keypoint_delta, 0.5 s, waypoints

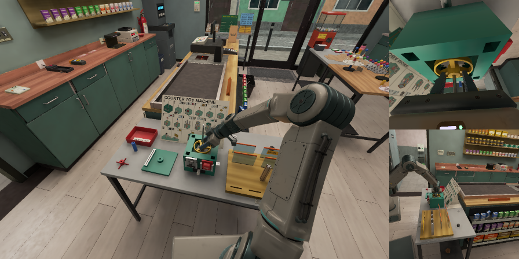R 42 610 573, -60 79 16, -26 0 -96, 40. Base. Head -1 41. Camera 734, 0 66 75, 100 0 0

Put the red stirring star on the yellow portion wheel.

R497436501500500499499499500 B500500500 E499500
